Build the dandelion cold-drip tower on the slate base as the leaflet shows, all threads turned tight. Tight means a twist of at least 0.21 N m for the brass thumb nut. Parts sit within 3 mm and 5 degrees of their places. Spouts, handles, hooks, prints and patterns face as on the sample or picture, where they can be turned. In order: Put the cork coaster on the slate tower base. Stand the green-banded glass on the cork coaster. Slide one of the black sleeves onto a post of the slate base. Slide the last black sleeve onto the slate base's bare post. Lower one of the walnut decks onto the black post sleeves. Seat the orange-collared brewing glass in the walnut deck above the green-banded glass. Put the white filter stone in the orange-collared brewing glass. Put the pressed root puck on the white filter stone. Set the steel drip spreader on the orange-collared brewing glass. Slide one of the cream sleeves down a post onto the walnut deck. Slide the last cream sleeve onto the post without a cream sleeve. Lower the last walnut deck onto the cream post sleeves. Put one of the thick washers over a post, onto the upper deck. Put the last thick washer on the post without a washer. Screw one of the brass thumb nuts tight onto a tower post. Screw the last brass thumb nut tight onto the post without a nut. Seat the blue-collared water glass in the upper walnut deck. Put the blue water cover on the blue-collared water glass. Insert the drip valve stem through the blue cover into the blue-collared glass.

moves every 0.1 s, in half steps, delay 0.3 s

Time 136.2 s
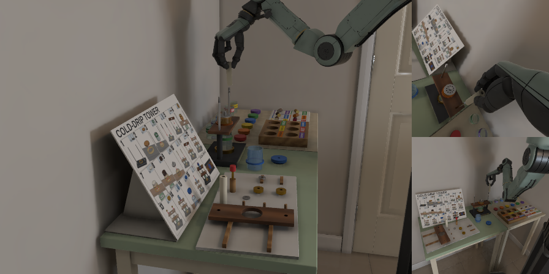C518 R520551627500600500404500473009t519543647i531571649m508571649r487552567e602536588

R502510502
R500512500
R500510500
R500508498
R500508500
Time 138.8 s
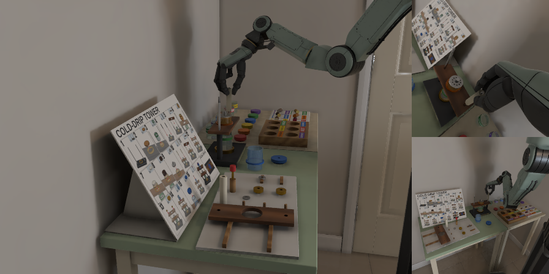C518 R520577627493600498404493473009t520543648i531571649m508571649r487552567e610544582

R500502498
hold
hold
Rt500509498i499496499m500495498
Rt500503499i500499499m500498499
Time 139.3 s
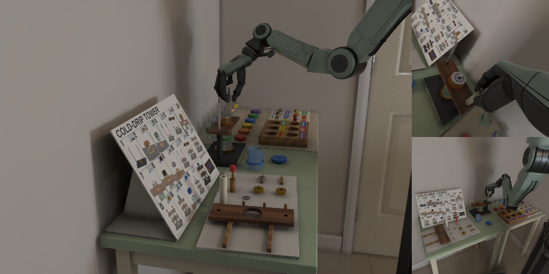C518 R520582627493600498404493473009t520543648i531571649m508571649r487552567e611545581

Rt500499500i500501500m500501500
hold
Rt500499500i500501500m500501500
Rt500499500i500501500m500501500
Rt500497500i500503500m500503500
Rt500492500i500508500m500508500r500499504
Rt500492500i500508500m500509500r500498506
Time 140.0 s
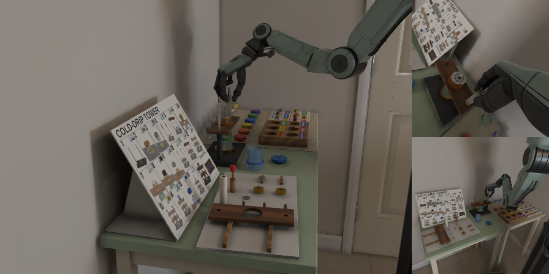C518 R520582627493600498404493473013t520541648i531572649m508573650r487552567e611545581

Rt500493500m500506500r500499506
Ri500502501m500502500r500499507
Rt500498501i500501501r500499506
R500496500r500499505
R500478500
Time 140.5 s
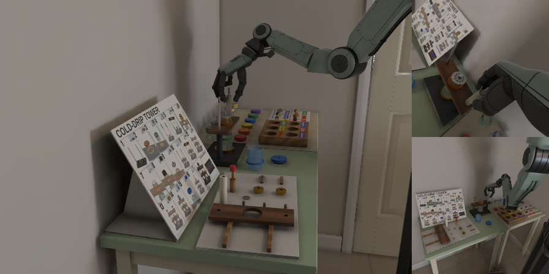C518 R520582627493600498404493473030t519532648i531581649m508582650r487550573e611545581

R500454500
R502428496
R507420484
R518446449500500498500
R526482415
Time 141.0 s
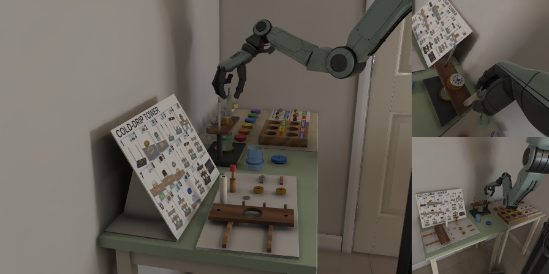C518 R520577627493600498404493473032t519530649i531582650m508582650r487549579e610544582

R530504397
R527512393500500498500
R521516395
R518518397498498496500
R512518397
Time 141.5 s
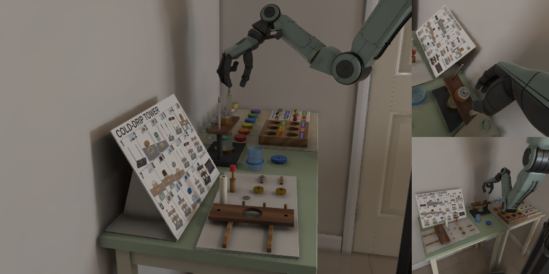C518 R525566611493600499404493473032t519530649i531582650m508582650r487549579e614549573

R507520396
R503522396500500498500
R499522396
R496522398
R490524398
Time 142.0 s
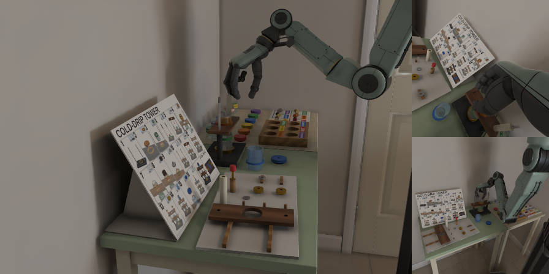C518 R530571582495600499404495473032t519530649i531582650m508582650r487549579e624557557

R486526401498500498500
R482528401
R476530401
R472530403500500500500
R468532405
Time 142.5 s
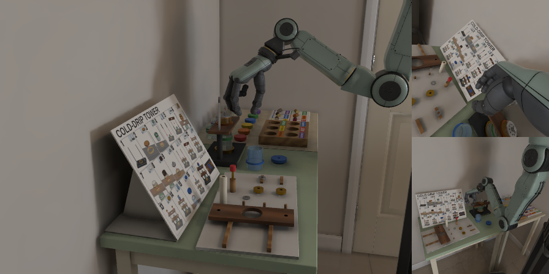C518 R528577554497600500404497473032t519530649i531582650m508582650r487549579e631559546

R466534407500500500500
R462538410
R458540412498498500500
R456546418
R459550428500500500500
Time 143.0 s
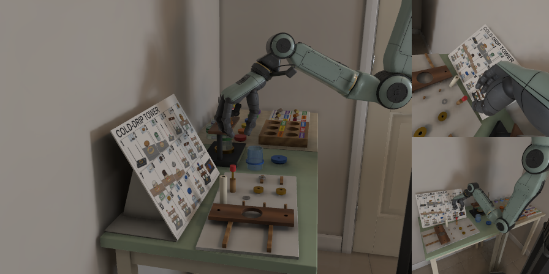C518 R520586527499600500404499473032t519530649i531582650m508582650r487549579e629559541

R472550449
R483542471
R492524490
R496506500498500500500
hold
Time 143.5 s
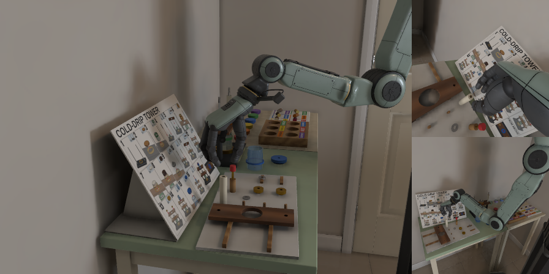C518 R510599506500600501404500473032t519530649i531582650m508582650r487549579e621557535

hold
hold
hold
R500518500
R500538502
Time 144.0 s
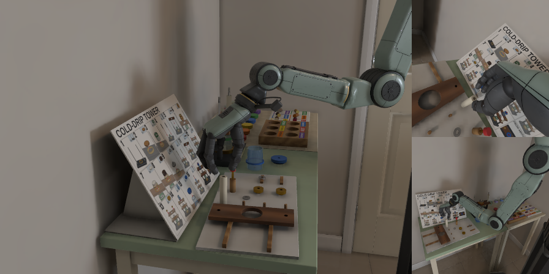C518 R509602505500600500404500473032t519530649i531582650m508582650r487549579e620557535

R500544502
R500538500
R502522500
R502508500
R500500500
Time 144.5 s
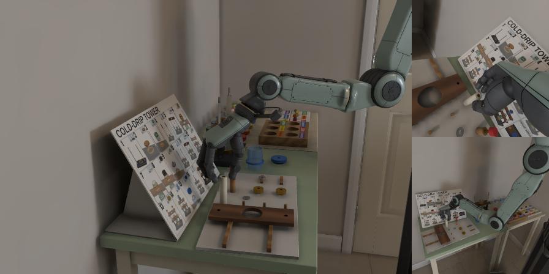C518 R509610505500600500404500473032t519530649i531582650m508582650r487549579e621557535

hold
Rt500503500i500497500m500499500
Rt500507500i500494500m500495500
Ri500494500m500492500
Rt500506500i500494500m500490500
Rt500505500i500494500m500495500
